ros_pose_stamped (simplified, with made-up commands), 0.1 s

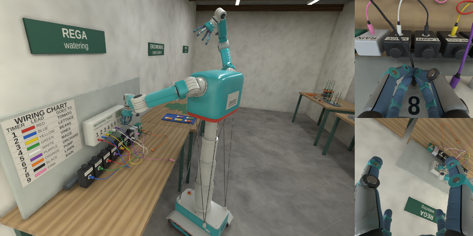R 287 -182 874, 57 28 -77, -26 95 15, 126, tips 0 -73 123, 72 0 123, 0 72 123, -72 0 123. L 553 387 211, 19 7 -98, -93 34 -15, 5, tips 0 5 122, 8 0 122, 0 -14 124, -13 0 125. Base. Camera -548 1145 777, 57 -74 -36, -78 -63 5
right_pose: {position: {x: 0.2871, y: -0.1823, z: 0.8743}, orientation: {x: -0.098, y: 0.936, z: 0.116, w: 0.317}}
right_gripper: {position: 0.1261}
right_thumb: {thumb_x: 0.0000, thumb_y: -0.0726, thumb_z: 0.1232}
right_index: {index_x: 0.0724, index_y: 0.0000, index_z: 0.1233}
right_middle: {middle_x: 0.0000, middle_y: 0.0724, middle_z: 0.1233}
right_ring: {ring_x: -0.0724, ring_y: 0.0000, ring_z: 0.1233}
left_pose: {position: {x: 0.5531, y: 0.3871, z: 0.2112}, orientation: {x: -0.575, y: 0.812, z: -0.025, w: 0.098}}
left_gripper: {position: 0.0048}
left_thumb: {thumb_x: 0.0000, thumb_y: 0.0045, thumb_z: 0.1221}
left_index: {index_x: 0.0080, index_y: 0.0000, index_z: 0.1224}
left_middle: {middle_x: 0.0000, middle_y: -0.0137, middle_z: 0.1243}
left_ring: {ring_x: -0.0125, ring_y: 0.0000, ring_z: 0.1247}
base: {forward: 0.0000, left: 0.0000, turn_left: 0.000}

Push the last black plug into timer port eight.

right_pose: {position: {x: 0.2867, y: -0.1823, z: 0.8744}, orientation: {x: -0.098, y: 0.936, z: 0.115, w: 0.318}}
left_pose: {position: {x: 0.5600, y: 0.3903, z: 0.2115}, orientation: {x: -0.574, y: 0.812, z: -0.025, w: 0.100}}
left_gripper: {position: 0.0000}
left_thumb: {thumb_x: 0.0000, thumb_y: -0.0167, thumb_z: 0.1055}
left_index: {index_x: -0.0228, index_y: 0.0000, index_z: 0.0967}
left_middle: {middle_x: 0.0000, middle_y: 0.0216, middle_z: 0.0957}
left_ring: {ring_x: 0.0227, ring_y: 0.0000, ring_z: 0.0956}
